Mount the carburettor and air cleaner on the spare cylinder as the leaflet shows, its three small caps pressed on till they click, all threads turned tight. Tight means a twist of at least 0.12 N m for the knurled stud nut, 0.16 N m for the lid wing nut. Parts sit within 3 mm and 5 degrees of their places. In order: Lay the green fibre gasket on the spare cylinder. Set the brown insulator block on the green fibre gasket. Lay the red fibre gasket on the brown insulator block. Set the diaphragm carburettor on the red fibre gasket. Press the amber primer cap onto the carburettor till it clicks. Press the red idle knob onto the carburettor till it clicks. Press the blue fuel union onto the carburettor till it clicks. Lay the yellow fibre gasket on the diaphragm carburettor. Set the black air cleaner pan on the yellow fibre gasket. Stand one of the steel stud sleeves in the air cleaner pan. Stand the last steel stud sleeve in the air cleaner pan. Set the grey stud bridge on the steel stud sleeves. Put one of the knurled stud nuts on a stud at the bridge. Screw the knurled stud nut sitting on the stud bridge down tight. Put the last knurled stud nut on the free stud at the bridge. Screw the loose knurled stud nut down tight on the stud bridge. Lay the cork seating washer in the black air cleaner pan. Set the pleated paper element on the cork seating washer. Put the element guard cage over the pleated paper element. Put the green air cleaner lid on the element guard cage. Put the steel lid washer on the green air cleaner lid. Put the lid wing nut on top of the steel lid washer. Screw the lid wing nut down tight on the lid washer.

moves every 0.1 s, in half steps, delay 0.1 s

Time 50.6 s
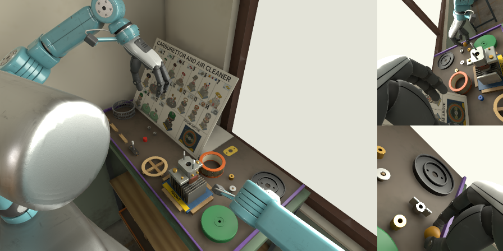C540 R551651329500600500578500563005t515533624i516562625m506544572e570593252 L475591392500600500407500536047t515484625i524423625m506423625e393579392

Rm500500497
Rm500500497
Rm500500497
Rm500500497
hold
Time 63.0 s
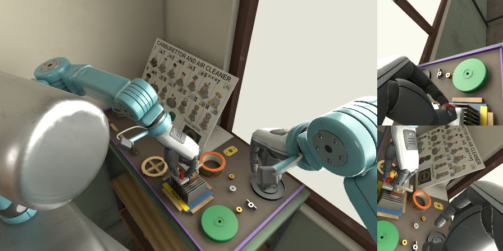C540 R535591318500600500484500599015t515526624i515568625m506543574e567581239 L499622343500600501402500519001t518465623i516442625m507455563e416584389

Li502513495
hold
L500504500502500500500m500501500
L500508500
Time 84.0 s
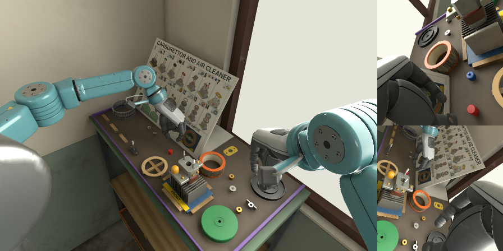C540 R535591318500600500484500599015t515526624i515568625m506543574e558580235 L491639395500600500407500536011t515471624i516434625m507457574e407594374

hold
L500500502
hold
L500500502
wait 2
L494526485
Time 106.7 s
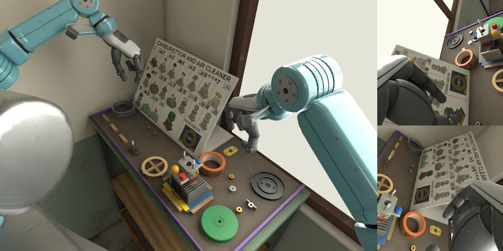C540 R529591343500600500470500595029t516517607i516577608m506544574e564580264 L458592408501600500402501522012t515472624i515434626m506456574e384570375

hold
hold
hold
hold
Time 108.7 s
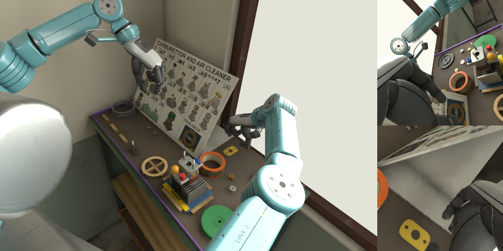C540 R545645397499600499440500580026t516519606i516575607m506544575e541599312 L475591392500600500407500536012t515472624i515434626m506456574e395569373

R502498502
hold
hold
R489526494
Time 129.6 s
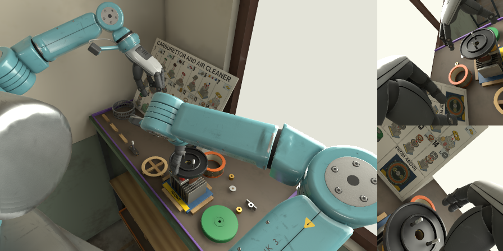C540 R506614350501600499560500580096t515483620i521611621m504611623e550565292 L474600397501600500406501533010t515471624i515436625m506456574e394573375

R563446427500448502500 L498590549499490496500
R565446425498454500500 L498594551499490496500e494550511
R567448425498456500500 L498594551499490496500e499544508
R567450425498454500500 L498590549499490496500
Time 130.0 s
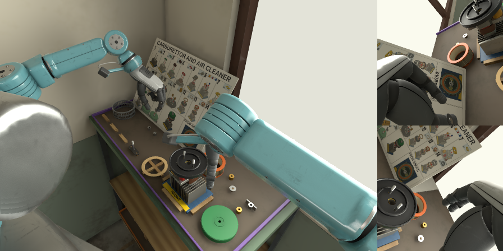C540 R520603335501600500526500597096t515482620i521611621m504611623e562572263 L474620407504600499404504526010t515471624i515436625m506456574e392584378

R563452427500450500500 L497586547499492496500
R555460439500454500500 L498574541499492496500
R543468453498462500500 L499558533500494498500
R528480469498476500500 L499536520
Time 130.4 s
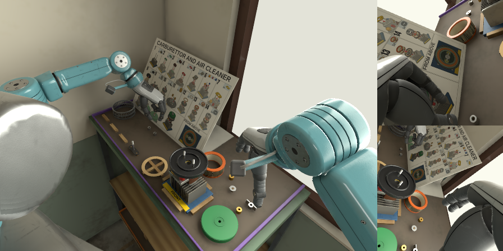C540 R533593320500600501492499600096t515482620i521611621m504611623e564583243 L474637417507600498402507520010t515471624i515436625m506456574e394594379

R512492488498490500500 L499516508502498500500
R504498497
hold
hold
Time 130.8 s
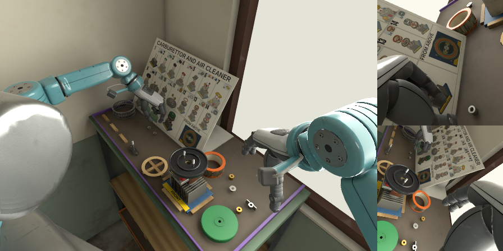C540 R535591318500600500484500599096t515482620i521611621m504611623e564584240 L473640419507600499402507519010t515471624i515436625m506456574e395596379

R500500500500500500500 L500526486
L496550472
L494554475498500500500
L496542485e486516502
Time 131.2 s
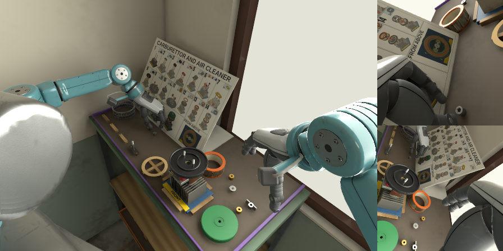C540 R535591318500600500484500599096t515482620i521611621m504611623e564584240 L473647415507600499402507519010t515471624i515436625m506456574e392599379

L499524492e494506501
L500508498
hold
Lt500498500i500501500
Lt500496500i500503500
hold
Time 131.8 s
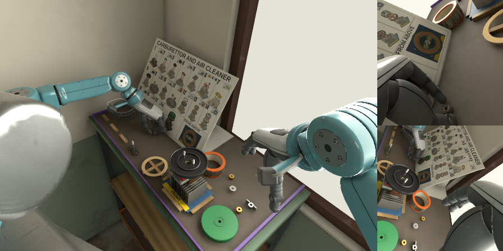C540 R535591318500600500484500599096t515482620i521611621m504611623e564584240 L473651414507600498402507519010t515471624i515436625m506456574e390601379

Lt500495500i500504500
Lt500495500i500504501
Lt500494500
L502504500t500493499i500505500
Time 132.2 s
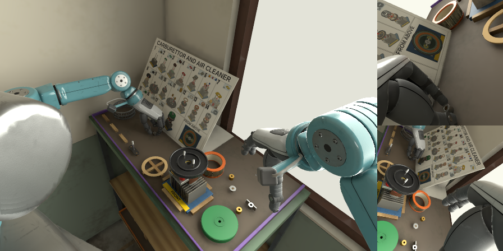C540 R535591318500600500484500599096t515482620i521611621m504611623e564584240 L472651414507600499402507519006t515469625i515440626m506456574e390601379

Lt500492499i501507499
Lt500492499i500503499
Lt501496499i501504499
Lt501492497i501507497m500500499
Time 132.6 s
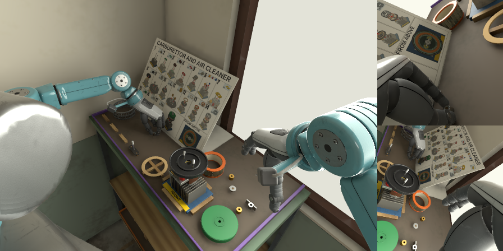C540 R535591318500600500484500599096t515482620i521611621m504611623e564584240 L473651414507600499402507519002t515466625i516442626m506456574e390601379

Lt501489496i502512496m500500497
Lt501487496i502512496
Lm500500497
Lt501488496m500500497
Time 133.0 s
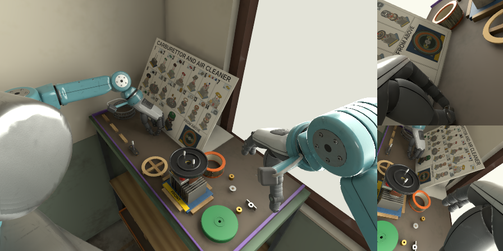C540 R535591318500600500484500599096t515482620i521611621m504611623e564584240 L473651414507600498402507519000t515465625i516444626m506456571e390601379

Lm500500497
hold
L502500498m500500497
L508482485
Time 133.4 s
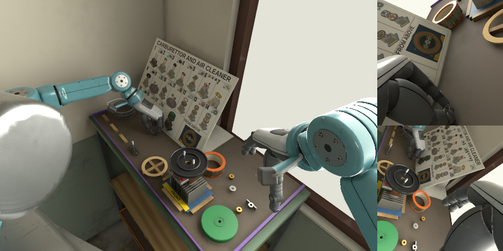C540 R535591318500600500484500599096t515482620i521611621m504611623e564584240 L473651414507600498402507519000t515465624i516444626m506456568e390601379

L517460467
L530442445m500500497
L541436425
L545432414e504448497
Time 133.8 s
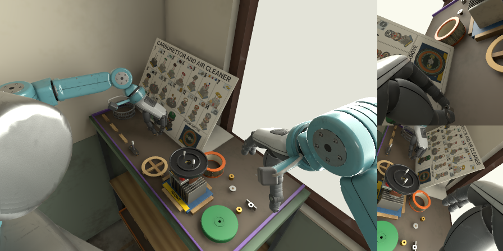C540 R535591318500600500484500599096t515482620i521611621m504611623e564584240 L478642405507600499402507519000t514465624i516444626m506456565e388597380

L546430410t503489497m500499498e511442494
L546430410498500500500
L546430410
L546430410
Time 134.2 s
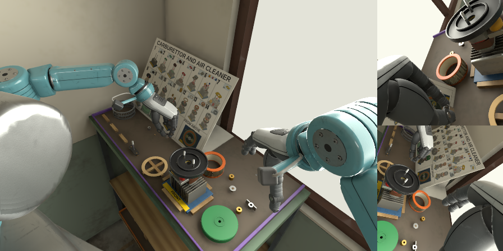C540 R535591318500600500484500599096t515482620i521611621m504611623e564584240 L488627385506600498402507519001t515465624i516444626m506455563e391586379

L546430410498502498500
L546434410e539446476
L546438408
L546452408
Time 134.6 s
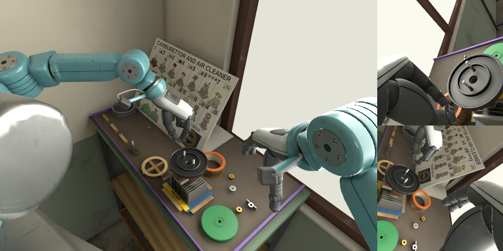C540 R535591318500600500484500599096t515482620i521611621m504611623e564584240 L498612366507600498402507519001t515465625i516444626m506455563e399575375

L545472414498500500500
L531502440
L515526469
L504524489
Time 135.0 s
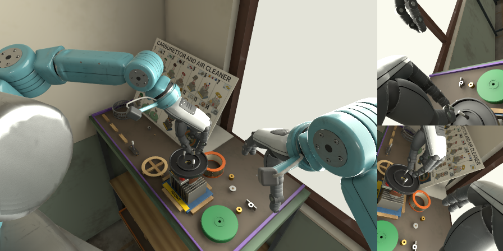C540 R535591317500600500484500599096t515482620i521611621m504611623e564584240 L506609350506600497402507519001t515465625i516444626m506455563e409568369

L502510498
hold
hold
L500502502498500502500
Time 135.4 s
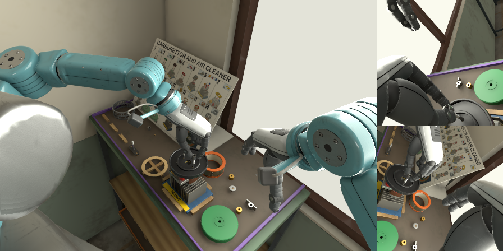C540 R535591318500600500484500599096t515482620i521611621m504611623e564584240 L506611349507600497402507519001t515465625i516444626m506455563e409569369

L500506502499500506500
L500508502499500504500
L500508502
L498508502
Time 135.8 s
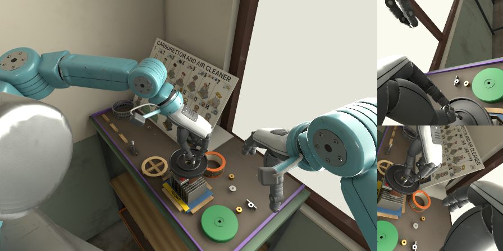C540 R535591318500600500484500599096t515482620i521611621m504611623e564584240 L506612349504600496402505519001t515465625i516444626m506455563e410570369

L500508500
L500506500
hold
hold
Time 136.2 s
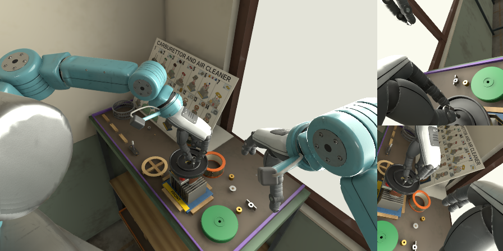C540 R535591318500600500484500599096t515482620i521611621m504611623e564584240 L506614350504600496402505519001t515465625i516444626m506455563e410571369

hold
L500504500
L500506500498500500500e502500500
L500506500e502500500
Le502500500
